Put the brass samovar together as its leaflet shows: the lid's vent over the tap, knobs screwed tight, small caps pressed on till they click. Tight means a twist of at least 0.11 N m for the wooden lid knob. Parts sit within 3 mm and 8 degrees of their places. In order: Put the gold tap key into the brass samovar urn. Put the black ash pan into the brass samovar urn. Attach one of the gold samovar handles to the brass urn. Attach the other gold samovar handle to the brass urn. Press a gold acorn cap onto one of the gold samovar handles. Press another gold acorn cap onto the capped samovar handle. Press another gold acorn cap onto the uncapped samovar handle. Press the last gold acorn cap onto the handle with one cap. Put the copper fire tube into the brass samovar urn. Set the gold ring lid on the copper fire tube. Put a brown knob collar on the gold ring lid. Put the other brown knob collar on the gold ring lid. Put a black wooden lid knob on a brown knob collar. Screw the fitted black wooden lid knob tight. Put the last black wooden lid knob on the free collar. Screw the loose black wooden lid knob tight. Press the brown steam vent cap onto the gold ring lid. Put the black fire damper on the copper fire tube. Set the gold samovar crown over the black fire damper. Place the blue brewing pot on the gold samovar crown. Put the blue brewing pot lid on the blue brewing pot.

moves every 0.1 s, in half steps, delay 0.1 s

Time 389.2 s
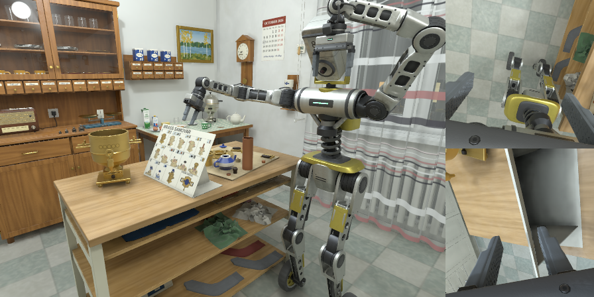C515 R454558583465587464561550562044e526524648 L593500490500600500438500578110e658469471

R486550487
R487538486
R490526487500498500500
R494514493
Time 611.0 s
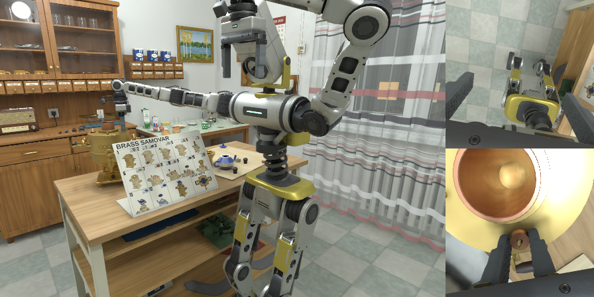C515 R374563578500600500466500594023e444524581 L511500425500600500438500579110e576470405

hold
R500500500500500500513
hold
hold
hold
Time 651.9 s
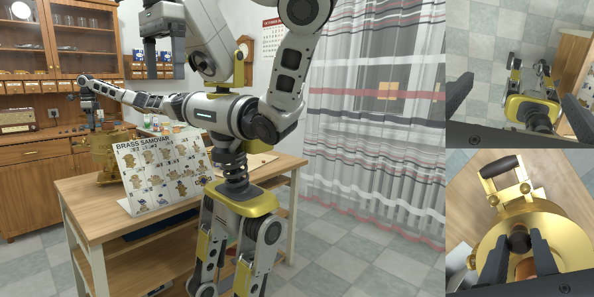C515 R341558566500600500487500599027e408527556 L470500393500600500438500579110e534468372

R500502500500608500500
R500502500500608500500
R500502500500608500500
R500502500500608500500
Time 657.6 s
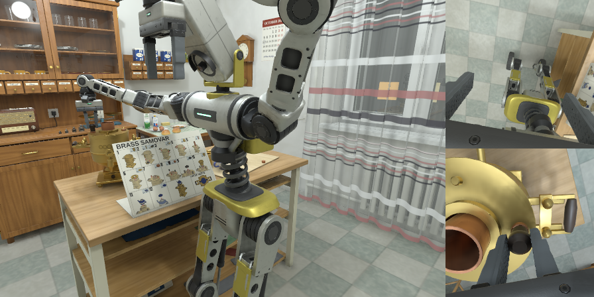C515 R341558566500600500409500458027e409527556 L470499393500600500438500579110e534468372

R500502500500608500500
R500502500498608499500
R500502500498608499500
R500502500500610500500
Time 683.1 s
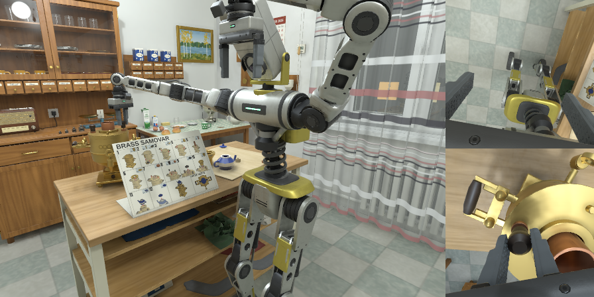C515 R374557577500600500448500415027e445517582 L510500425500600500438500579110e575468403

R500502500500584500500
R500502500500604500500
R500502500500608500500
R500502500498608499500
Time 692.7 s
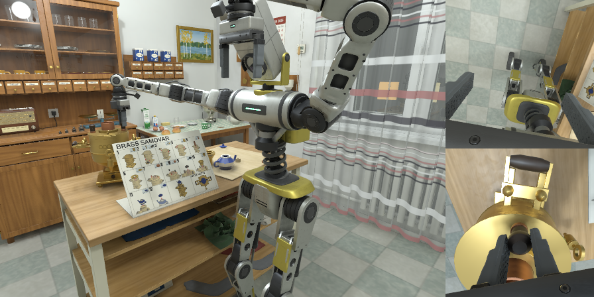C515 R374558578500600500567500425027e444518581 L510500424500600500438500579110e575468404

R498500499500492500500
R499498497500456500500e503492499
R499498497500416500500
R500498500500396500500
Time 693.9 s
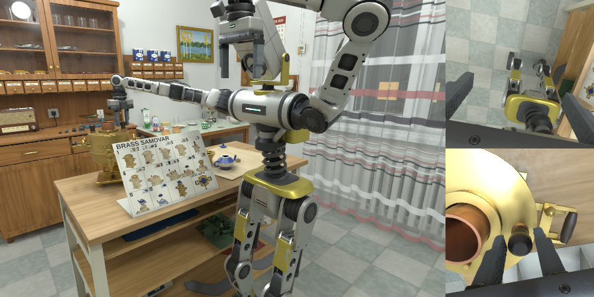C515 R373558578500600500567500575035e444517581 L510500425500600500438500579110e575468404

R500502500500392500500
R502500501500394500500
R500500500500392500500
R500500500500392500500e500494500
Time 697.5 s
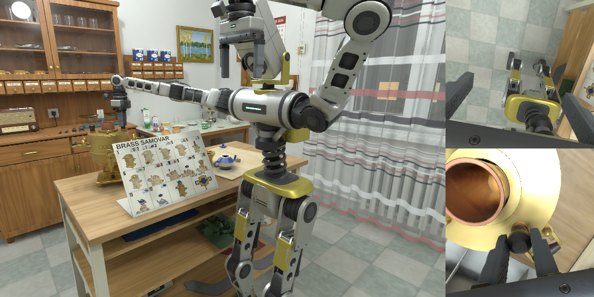C515 R374558578500600500517500599027e444518581 L510500424500600500438500579110e575467403

R499502502500610500500
R499502502500610500500e500494500
R499502502500608500500
R498502504500608500500
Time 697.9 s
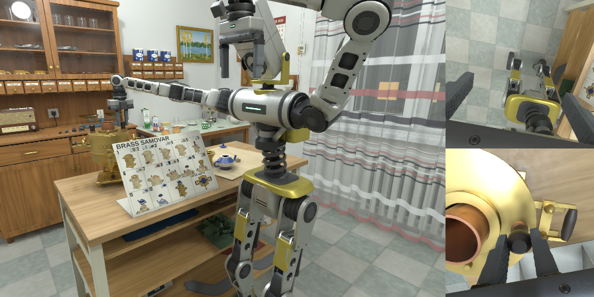C515 R374558578500600500582500557027e444518581 L510500424500600500438500579110e575468403

R499502502500608500500
R499502502500610500500
R499502502500610500500
R501502503500608500500
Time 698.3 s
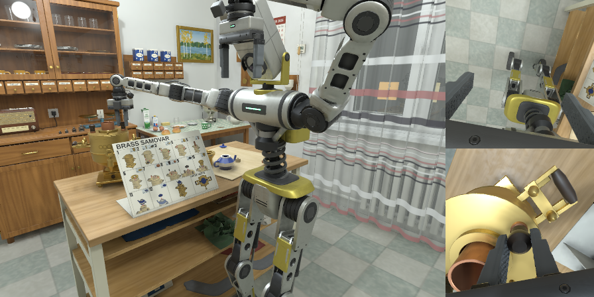C515 R373558578500600500598500482027e444518581 L510500425500600500438500579110e575468403

R501502503500600500500e499496502
R501502503500564500500
R501502503500526500500
hold
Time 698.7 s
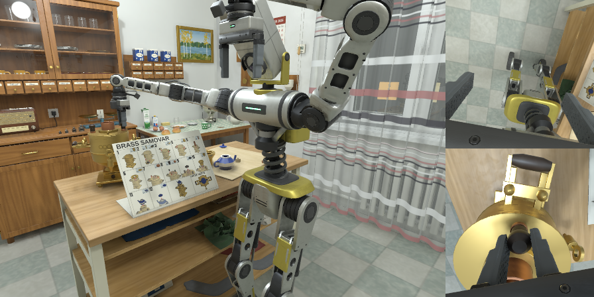C515 R373558578500600500566500425027e444518581 L510500425500600500438500579110e575467403

hold
R502502501500500500510
R502502501500500500508
R500500500500498500500
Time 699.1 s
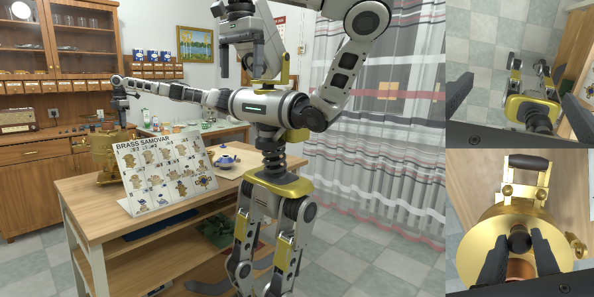C515 R373558578500600500564500423037e444518582 L510500424500600500438500579110e575467403

hold
R498498499500492500500
R500498500500456500500
R500498500500416500500
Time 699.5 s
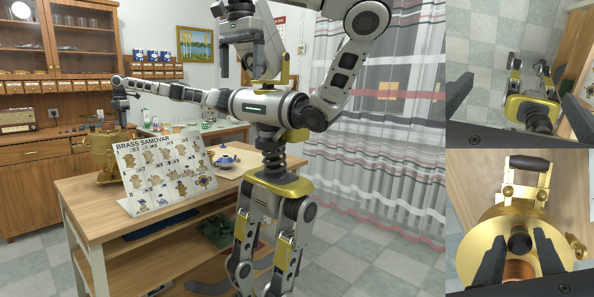C515 R373558578500600500566500425035e444518581 L510500425500600500438500579110e575467403

R500500500500396500500
R500500500500392500500
R500500500500392500500
R500500500500392500500e500494500
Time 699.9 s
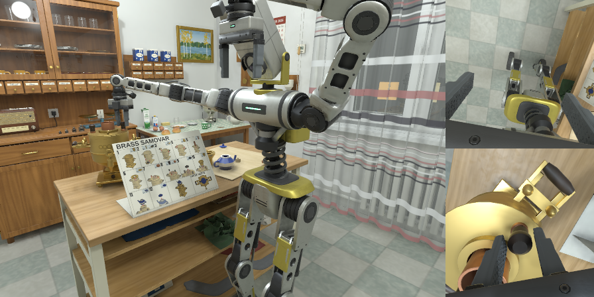C515 R373558578500600500599500483035e444518581 L510500425500600500438500579110e575467403

R500500500500392500500
R498498499500390500500
R500500500500390500500
R500500500500392500500
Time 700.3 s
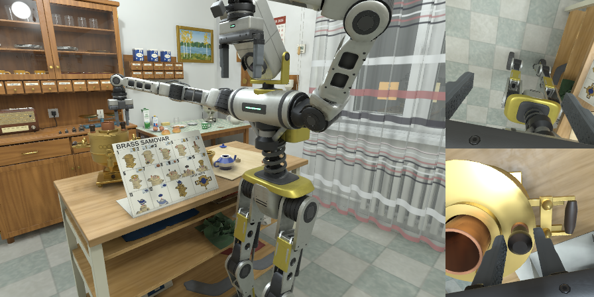C515 R373558578500600500581500559035e444517581 L510500425500600500438500579110e575467403

R502502501500392500500
R500500500500392500500
R500500500500392500500
R500500500500392500500e504494500
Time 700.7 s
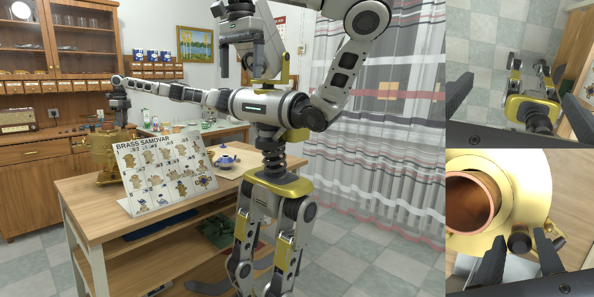C515 R373558578500600500515500599035e444518581 L510500425500600500438500579110e575467403

R500500500500392500500
R500498500500392500500
R500500500500390500500
R500502500500390500500
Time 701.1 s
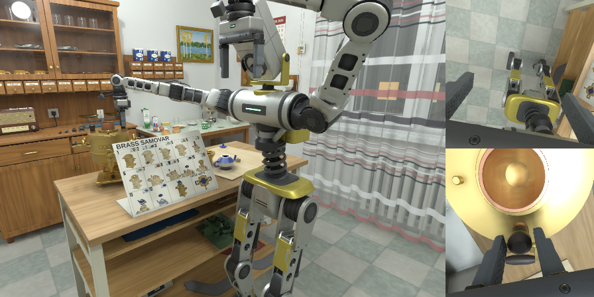C515 R373558578500600500441500580035e444517581 L510500425500600500438500579110e575468404

R500500500500392500500
R500500500500392500500
R500500500500392500500e502494501
R500500500500392500500
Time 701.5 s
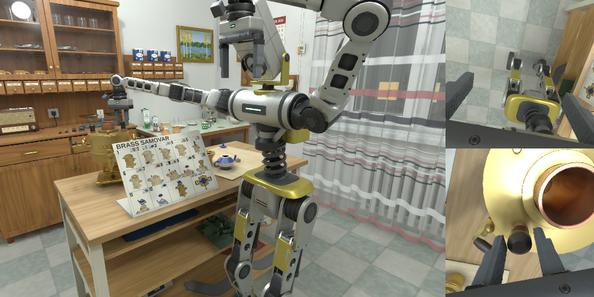C515 R373558578500600500401500514035e444518581 L510500425500600500438500579110e575468404

R500500500499392502500
R500500500500392500500
R500500500500392500500
R498500499500398500481
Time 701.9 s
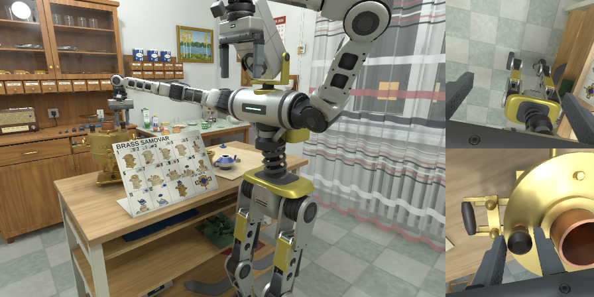C515 R374558579500600500420500440035e444518581 L510500425500600500438500579110e575468403

R500500500500434500500
hold
hold
R500500500500508500500
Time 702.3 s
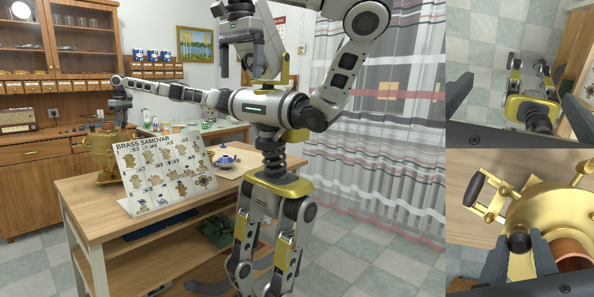C515 R373558578500600500458500409027e444518581 L510500425500600500438500579110e575468403

R500500500500544500500
R500500500500584500500
R500500500500604500500e504494502
R500500500500608500500
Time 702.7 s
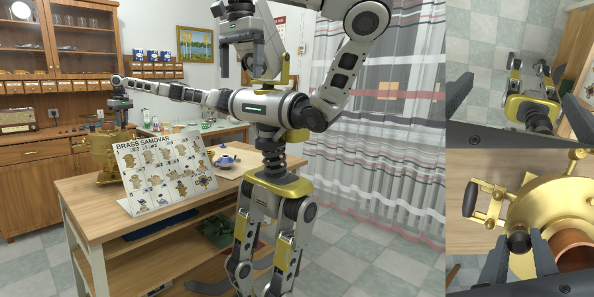C515 R373558578500600500432500426027e444518581 L510500425500600500438500579110e575468403

R500500500500608500500
R500500500500608500500
R500500500500608500500
R500500500500608500500
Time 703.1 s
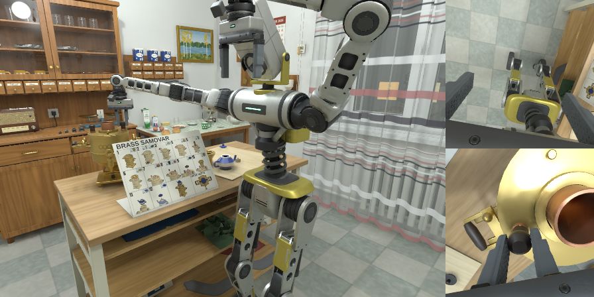C515 R373558578500600500400500496027e444518581 L510500425500600500438500579110e575468403

R500500500500610500500
R500500500500610500500
R498500499500608500500e503494499
R498500499500608500500
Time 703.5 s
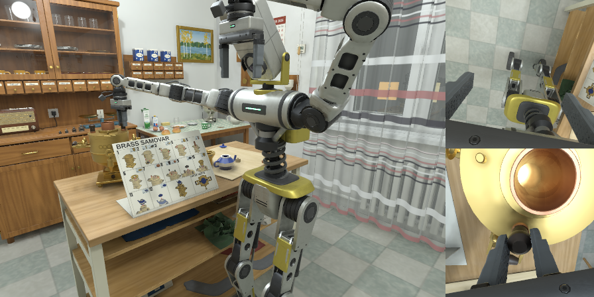C515 R374558578500600500427500568027e444518582 L510500425500600500438500579110e575468403

R498500499500608500500
R500500500500608500500
R500500500500608500500
R500500500500610500500
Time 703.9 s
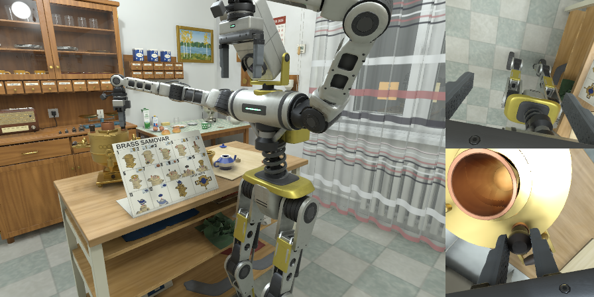C515 R373558578500600500507500600027e444518582 L510500425500600500438500579110e575468404

R500500500500610500500
R499500502498608499500e503494499
R499500502498608499500
R500500500500608500500
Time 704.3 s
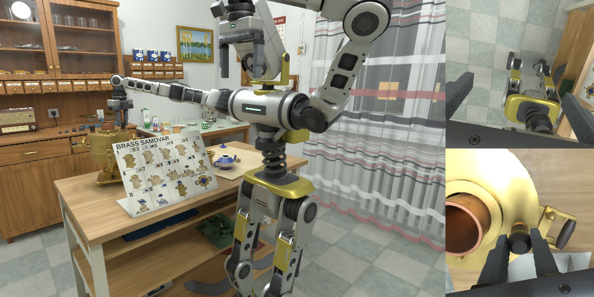C515 R373558578500600500569500572027e444518581 L510500425500600500438500579110e575468404

R500500500500608500500
R500500500500608500500
R500500500500610500500
R500500500500610500500
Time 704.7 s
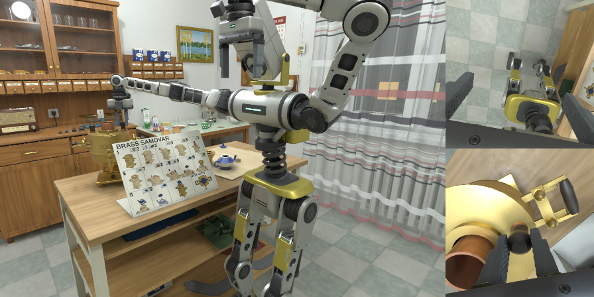C515 R373558578500600500600500502027e444518581 L510500425500600500438500579110e575468404

R500500500500608500500e504496502
R500500500500600500500
R502500501500564500500
R502500501500526500500
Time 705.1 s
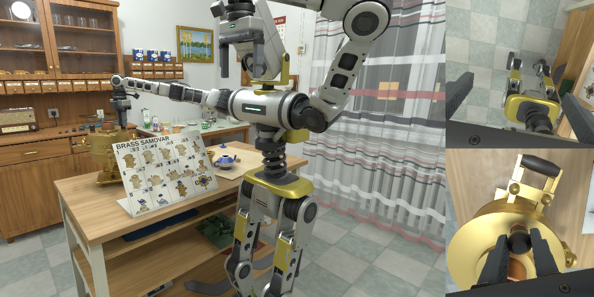C515 R373558578500600500573500432027e444518581 L510499425500600500438500579110e575468404

hold
hold
R500500500500498500510
R500500500500498500508
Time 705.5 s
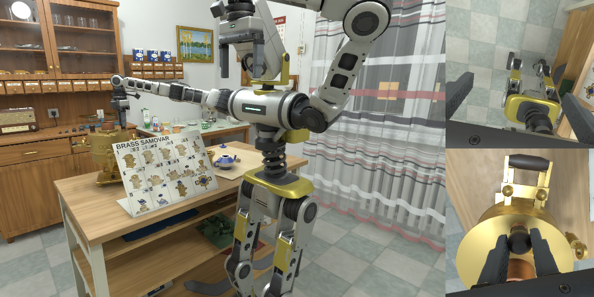C515 R373558578500600500565500424027e444518582 L510500425500600500438500579110e575468404

R500500500
hold
R500500500500494500500
R500500500500456500500
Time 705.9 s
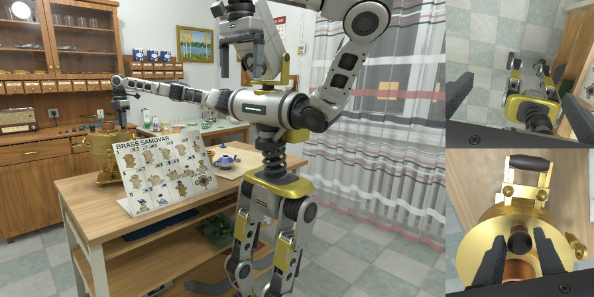C515 R373558578500600500565500424035e444518582 L510500425500600500438500579110e575468404

R500498500500416500500
R500498500500396500500
R500500500500392500500
R500500500500392500500
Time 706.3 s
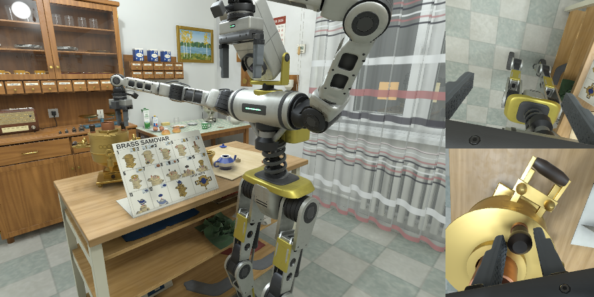C515 R373558578500600500594500465035e444518581 L510500425500600500438500579110e575468404

R500500500500392500500e500494500
R500500500500392500500
R500500500500390500500
R500500500500390500500
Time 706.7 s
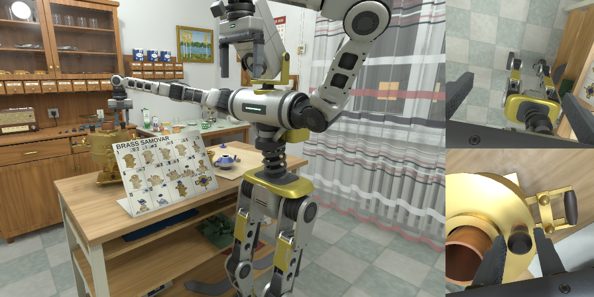C515 R373558578500600500591500542035e444517581 L510499425500600500438500579110e575468403

R500500500500392500500
R500500500500392500500
R500500500500392500500
R500500500500392500500e504494500
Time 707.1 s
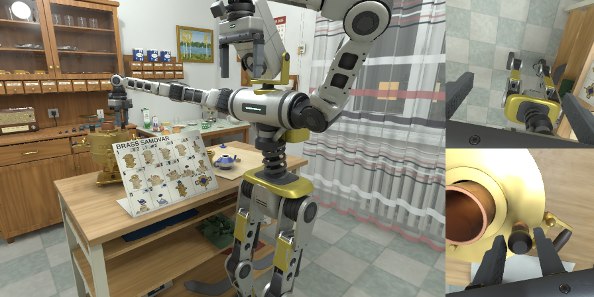C515 R373558578500600500534500594035e444518581 L510500425500600500438500579110e575468403

R500500500500392500500
R500498500500392500500
R500500500500392500500
R500502500500390500500
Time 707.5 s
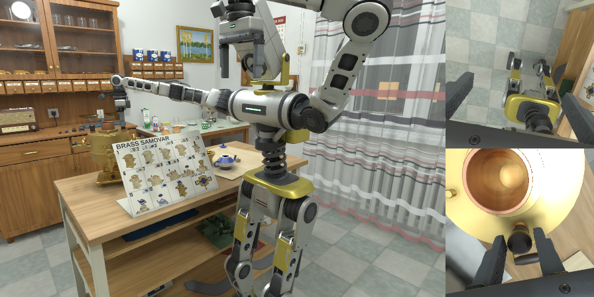C515 R373558578500600500457500590035e444517581 L510500425500600500438500579110e575468404

R500500500500390500500
R500500500500392500500
R500500500499392502500
R500500500499392502500e505494504
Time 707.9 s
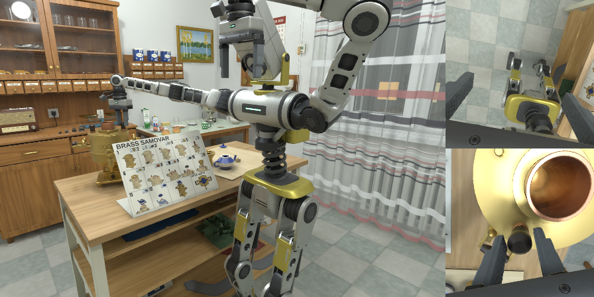C515 R373558578501600500405501533035e444518581 L510500425500600500438500579110e575468404

R500500500500392500500
R500498500502392501500
R500500500500392500500
R500500500500390500500
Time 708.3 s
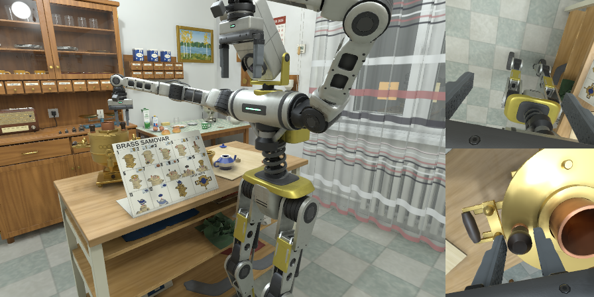C515 R373558578500600500410500456035e444517581 L510500425500600500438500579110e575468404

R500500500500398500481
R500500500500436500500
R500500500500476500500
hold
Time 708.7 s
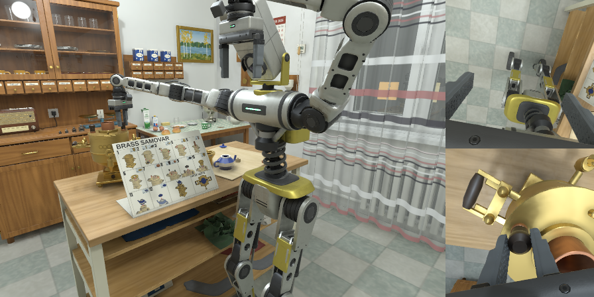C515 R373558578500600500457500410027e444518581 L510500425500600500438500579110e575468404

R500502500500508500500
R500502500500544500500
R500502500500584500500
R500502500500604500500e506496502
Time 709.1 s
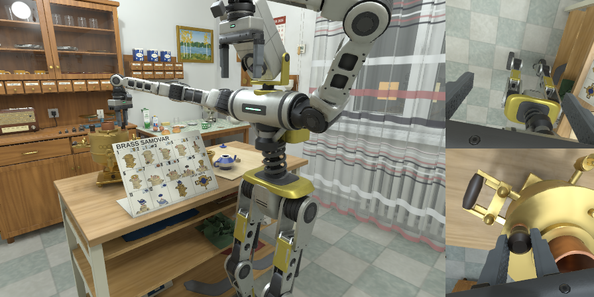C515 R373558578500600500448500415027e444518581 L510500425500600500438500579110e575468404

R500502500500608500500
R500502500500608500500
R500502500500608500500
R500502500500608500500
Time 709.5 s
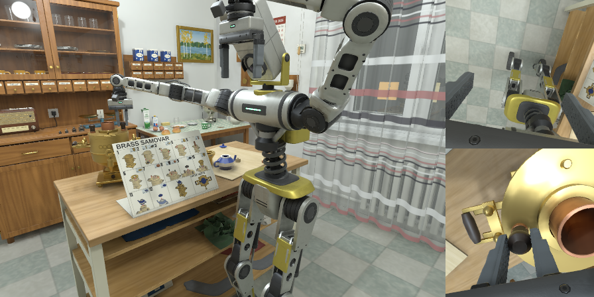C515 R373558578500600500403500476027e444517581 L510500425500600500438500579110e575468404

R500502500500610500500
R500502500500610500500
R500502500500608500500e499496502
R500502500500608500500
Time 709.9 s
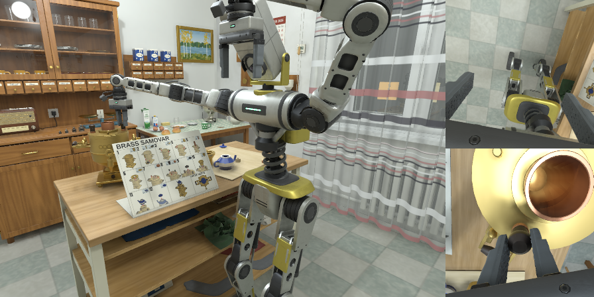C515 R373558578500600500415500552027e444518581 L510500425500600500438500579110e575468404

R500502500500608500500
R500502500500608500500
R500502500500608500500
R500502500500608500500
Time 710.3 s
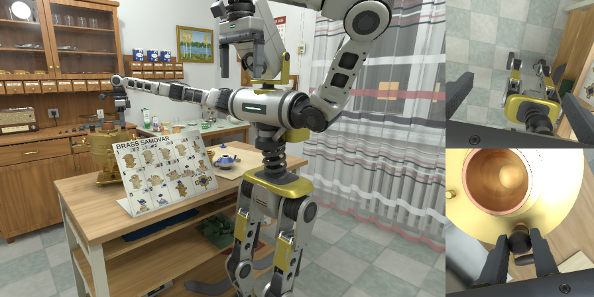C515 R373558578500600500477500597027e444518581 L510500425500600500438500579110e575467403

R500502500500610500500
R500502500500610500500e500494500
R500502500500608500500
R500502500500608500500
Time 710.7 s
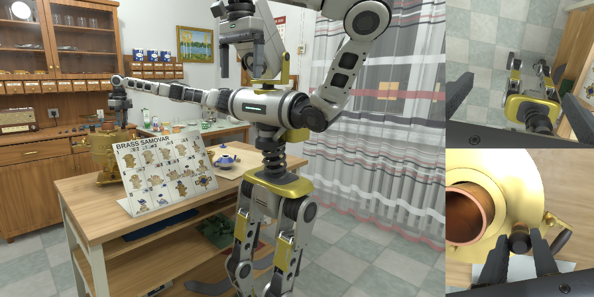C515 R373558578500600500553500585027e444518581 L510500425500600500438500579110e575467403

R500502500500608500500
R500502500500608500500
R500502500500608500500
R500502500500608500500
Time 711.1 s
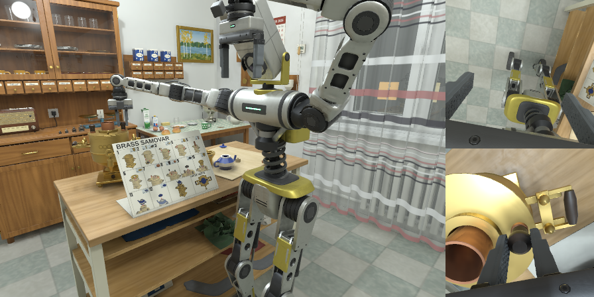C515 R373558578500600500597500522027e444518581 L510500425500600500438500579110e575468403

R500502500500608500500e502496501
R500502500500610500500
R500502500500602500500
R500502500500566500500
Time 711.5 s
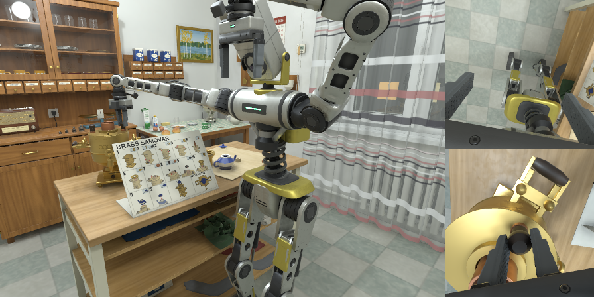C515 R373558578500600500584500446027e444518581 L510500425500600500438500579110e575468403

hold
hold
hold
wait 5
R498502504500498500500
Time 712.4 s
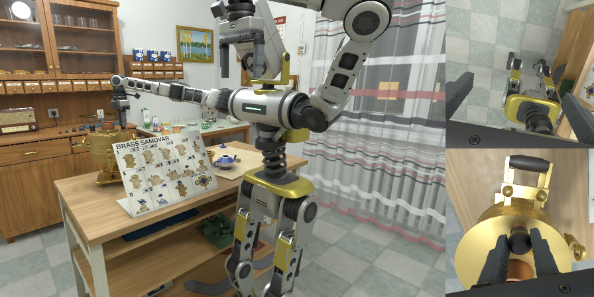C515 R374558578500600500566500425027e444518581 L510500424500600500438500579110e575468403

R498502504500496500500
R498502504500496500500
hold
hold
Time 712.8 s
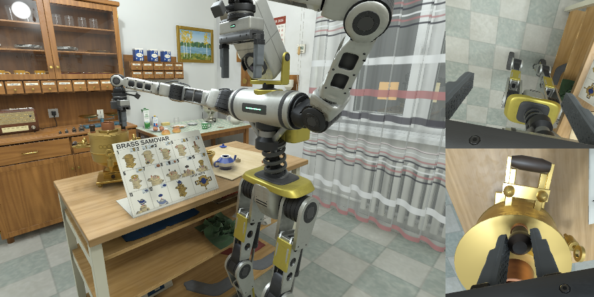C515 R374558579500600500567500426027e444518581 L510500424500600500438500579110e575468403

R497502501500500500513
hold
hold
hold
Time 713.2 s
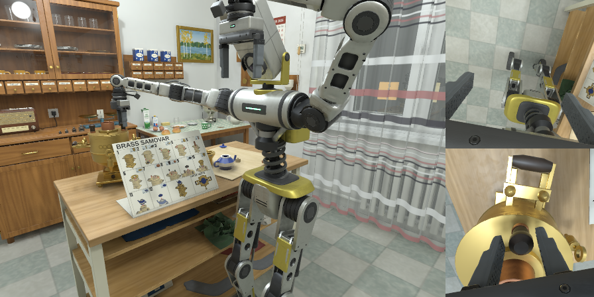C515 R373558579500600500567500426040e444518581 L510500425500600500438500579110e575468403

R501496498
R500482500
R501464498
R503444493
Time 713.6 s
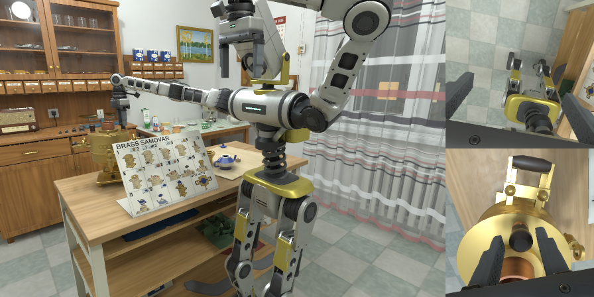C515 R373555579500600500567500426040e443517580 L510500425500600500438500579110e575468403

R511432481500496500500
R524442454500476500500
R540464428500456500494
R548490414500448500500e517510525
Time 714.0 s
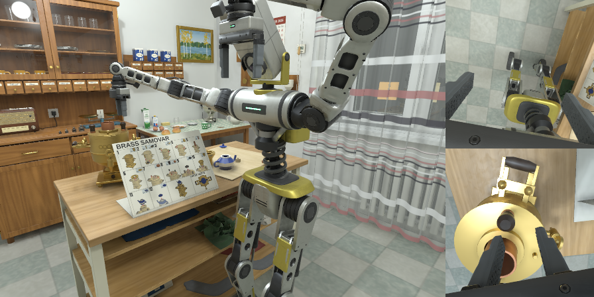C515 R377544572500600500575500434040e443514580 L510500425500600500438500579110e575468403

R551508409500446500500e515510522
R552518405501448498500
R552520405499448497500
R550520404498448499500
